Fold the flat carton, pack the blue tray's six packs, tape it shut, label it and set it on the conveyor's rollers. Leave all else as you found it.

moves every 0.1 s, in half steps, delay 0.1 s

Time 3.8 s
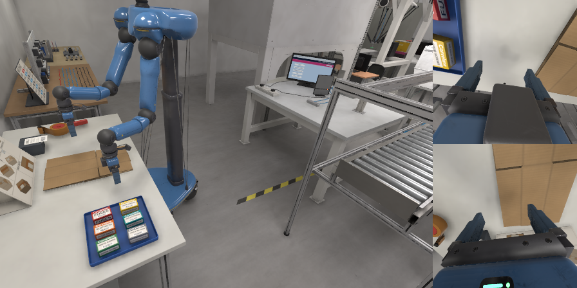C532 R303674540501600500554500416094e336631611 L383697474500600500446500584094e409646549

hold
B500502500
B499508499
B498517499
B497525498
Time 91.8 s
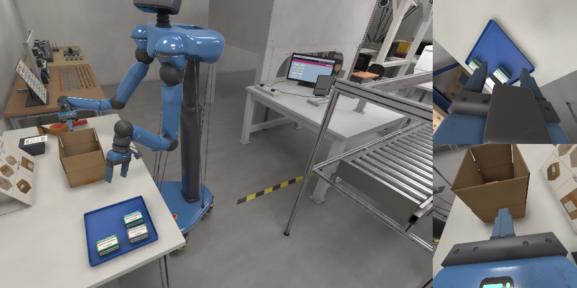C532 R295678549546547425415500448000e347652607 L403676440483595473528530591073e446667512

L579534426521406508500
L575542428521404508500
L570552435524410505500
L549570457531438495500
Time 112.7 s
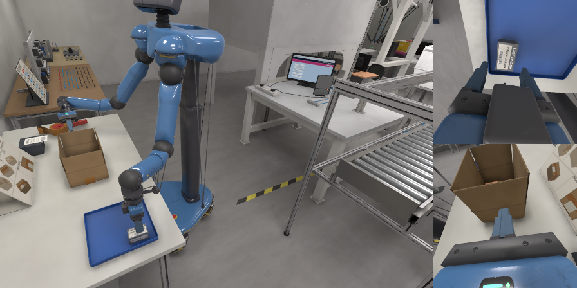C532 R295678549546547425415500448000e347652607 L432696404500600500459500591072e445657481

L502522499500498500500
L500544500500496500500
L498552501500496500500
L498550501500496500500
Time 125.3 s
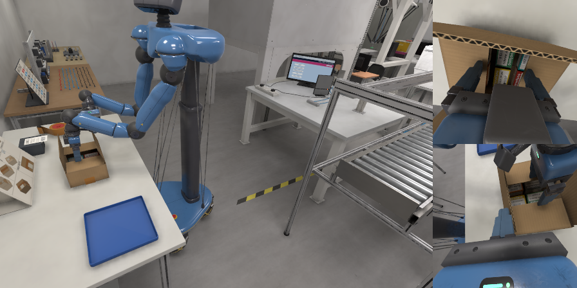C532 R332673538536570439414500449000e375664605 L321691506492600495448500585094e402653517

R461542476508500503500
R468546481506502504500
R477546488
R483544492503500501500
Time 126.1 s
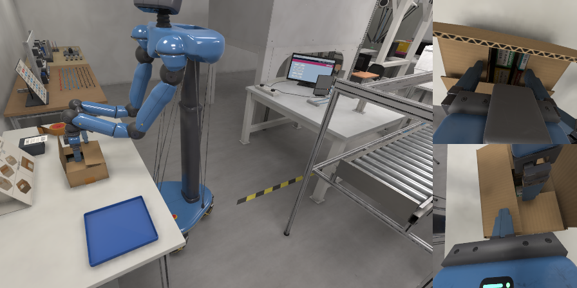C532 R322688532536574443415500448000e371663602 L321692506492600496448500585094e403653517

R496514500
hold
hold
hold
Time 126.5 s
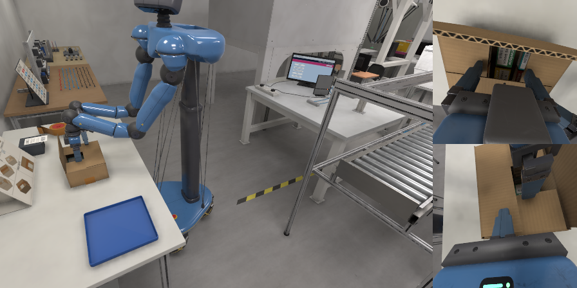C532 R322689532536574443415500447000e370663602 L322692506493600495448500585094e403653517

hold
hold
L495502498
hold
L496502500
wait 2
L501478493500500500462
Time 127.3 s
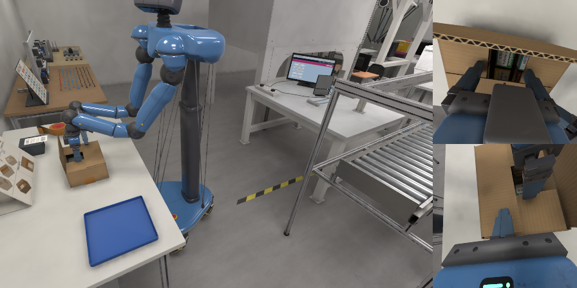C532 R322689532536574443415500447000e370663602 L321692506493600495448500585094e402653517

L507458486500494500500
L508462483507470501500
L510476483516444502500
L510482483520432502500
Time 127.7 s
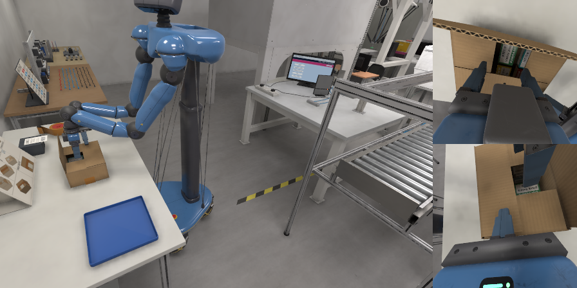C532 R322689532536574443415500447000e370663602 L323684503492600499430495571056e402652515

L511484484520428500500
L509482485520428500500
L509482485520430502500
L509484485520430502500
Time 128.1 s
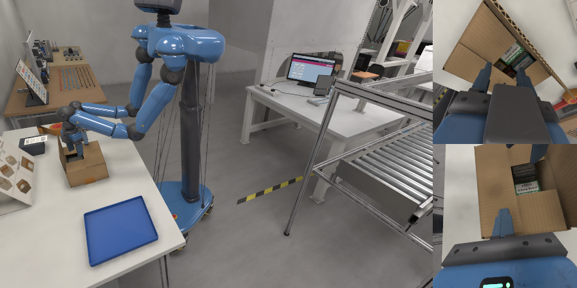C532 R322689532536574443415500447000e370663602 L326680500488599509404486524056e404653511

L511484484520428502500
L511482484519428503500
L509482485520430500500
L509484485520430500500
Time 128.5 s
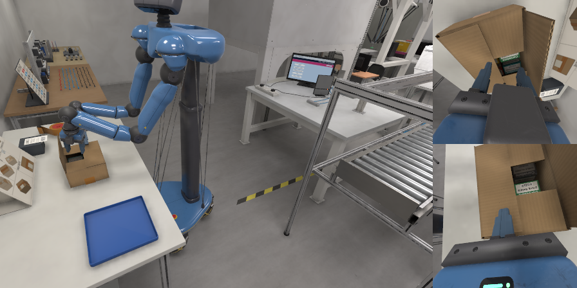C532 R322689532536574443415500447000e370663602 L328676497480597516406486468056e408655509

L509484485520430500500
L509482485520430500500
L508482483520432502500
L506478480525448507500
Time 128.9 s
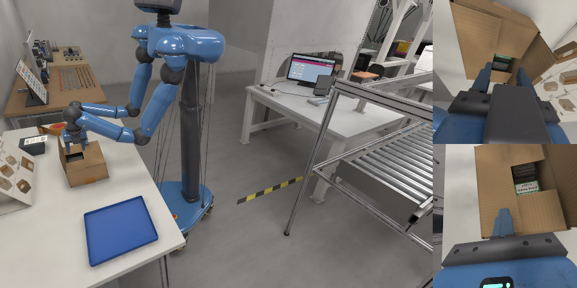C532 R322689532536574443415500447000e370663602 L331672493470594517436493424056e413657508

L501474478529472511500
L493472475530510518500
L486474473528546525500
L484474474525562528500
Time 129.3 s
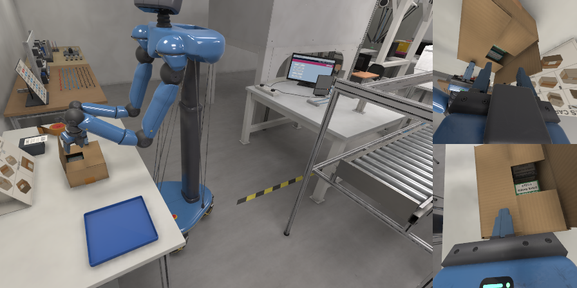C532 R322689532536574443415500447000e370663602 L330666488461584539433503426056e413656500

L483474475523560527500
L468486471514536518500
L453502468
L460522478
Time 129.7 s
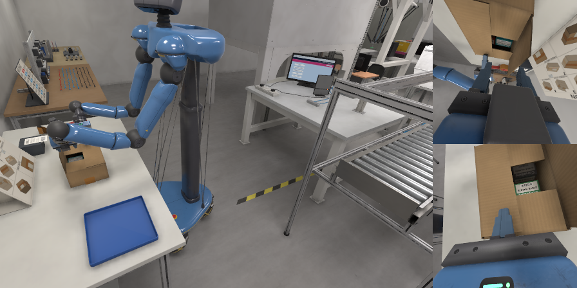C532 R322689532536574443415500447000e370663602 L324663482464573559414500448056e406648490

L477538488
L497544499
L509538507
L516524513
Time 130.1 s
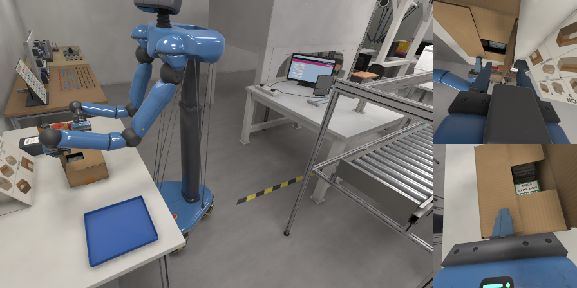C532 R322689532536574443415500447000e370663602 L322670481464573558415500448056e406649491

L522512515497500499500
L530512520496500495500
L537518525493500494500
L540528526492500492500
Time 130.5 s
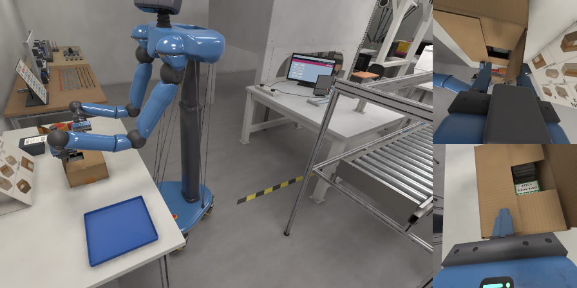C532 R322689532536574443415500447000e370662602 L329673485465576555415498448057e412654496

L539538524492500492500
L533544521493502490500
L527550517493502490500
L519550514494500492500
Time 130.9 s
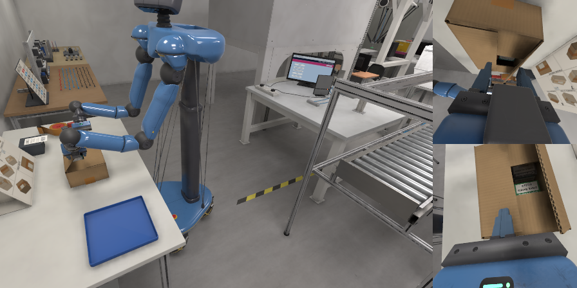C532 R322689532536574443415500447000e370662602 L336681489468580550414498448057e418658501

L513544510495500493500
L509538507497500493500
L506534504
L503530501
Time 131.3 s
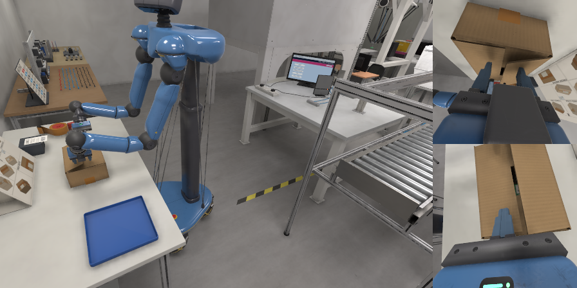C532 R322689532536574443415500447000e370663602 L338688491470583547415499448056e421660504

L501526502
hold
hold
R492486508
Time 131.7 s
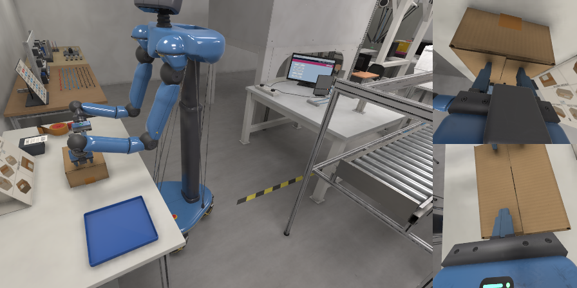C532 R322689532535574443415500447000e370662602 L338690491470583548415499448056e421660504

R481464521502506504540 L497512503
R455452552497524514540 L487510516
R427454584497544523540 L472510532
R408474599499554518540 L460510548
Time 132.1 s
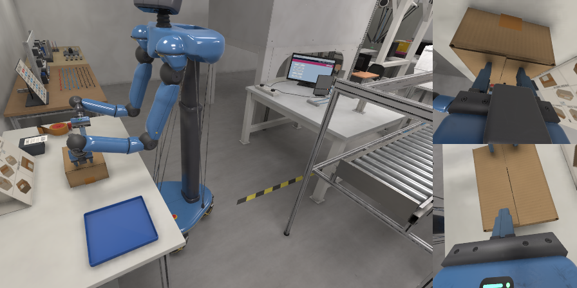C532 R316681540522576439409494459000e373664606 L337690492471583548415500448056e420660504

R396498602501556508540 L454510559500500500500
R392518597505554502540 L449510564
R391526595507550497534 L445510565500502500500
R391528595507548495500 L443510569
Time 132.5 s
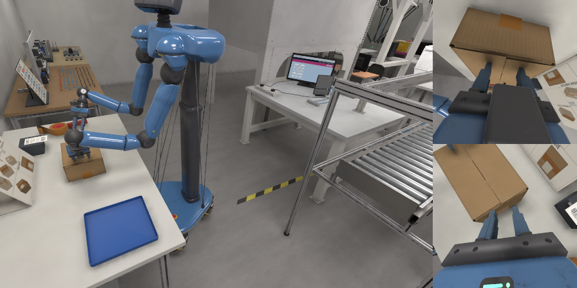C532 R291682565490578438401489502055e371664612 L326690506471583547414499449056e415658508

R394528596506546493500 L443510570
R401530602506546493500 L443510570
R409532612508546492500 L445510570
R423534619508546492500 L448510566502502499500
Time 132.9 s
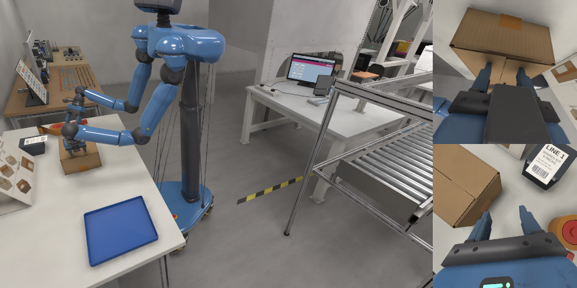C532 R270688588475582448407494535060e362660616 L314690520471583547414499449056e407655512

R434534625508544494500 L454510559
R440534628508544492500 L460510552
R443534630507544491500 L468510542
R445536629506542489500 L481510526
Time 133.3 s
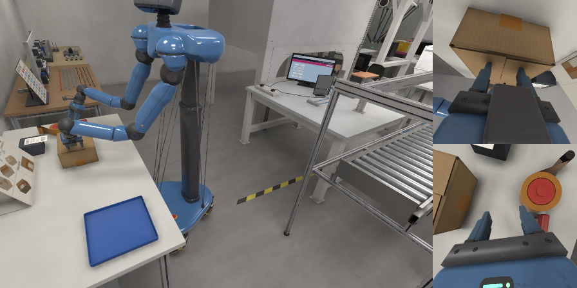C532 R259694612466585460420497560060e355657623 L306690530471583548414500450056e401651515

R451534622506536489500 L492510512
R470522576503522492500
R490508526
hold
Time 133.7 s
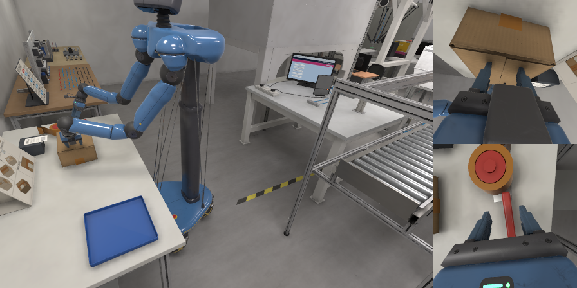C532 R251699632465588469434501575060e348652629 L305690532472583548414500450056e400651515

hold
hold
hold
R496504500
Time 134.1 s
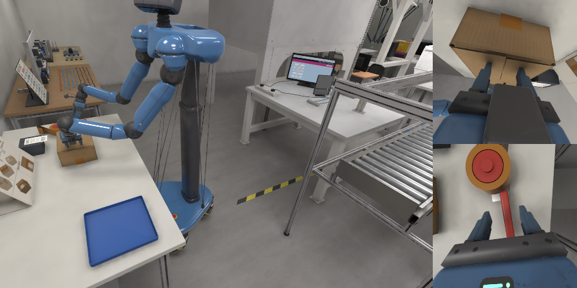C532 R251699632465588469435500576060e348652629 L305690532471583548414500450056e400651515

R496506500
hold
hold
R491522493
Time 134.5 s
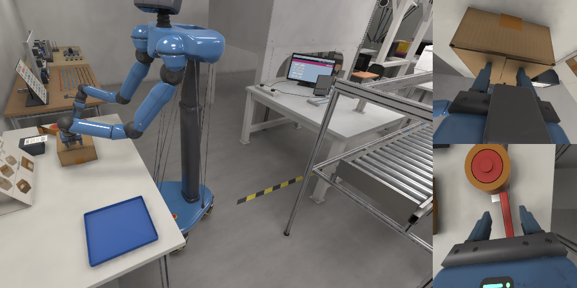C532 R251700632465588469435500576060e348652629 L305690532471583548414500450056e400651515

R482542488
R478548485
R478548484
R478548484
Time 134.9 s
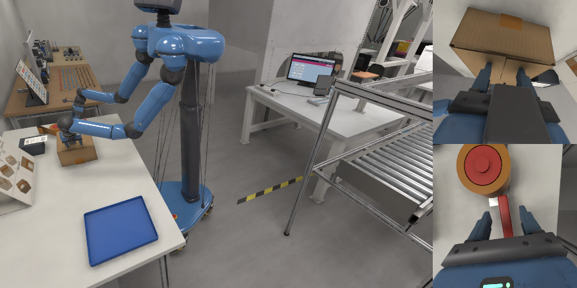C532 R247709629465588469435501576060e344650628 L305690532471583548414500450056e400651515

R479544487501502502460
R488528492501502502460
R497510497500500500460
hold
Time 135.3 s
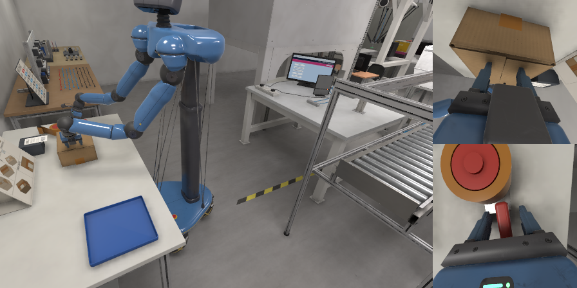C532 R244715627464588469435500576055e341647628 L305690532471583548414500450056e400651515

R498500501
R498502501500500500460
R498502501500500500467
hold
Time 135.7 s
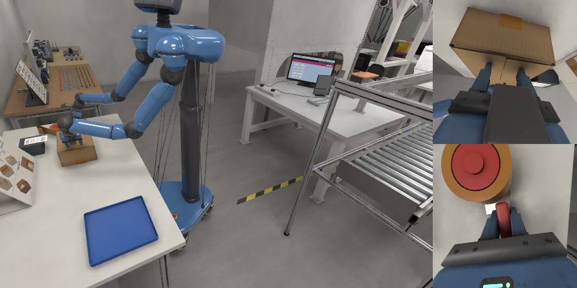C532 R244715627464588469435500576026e341647628 L305690532471583548414500450056e400651515

R498496501
R498468501
R499438503503498503500
R500438520508484514500
R503458538516470526500
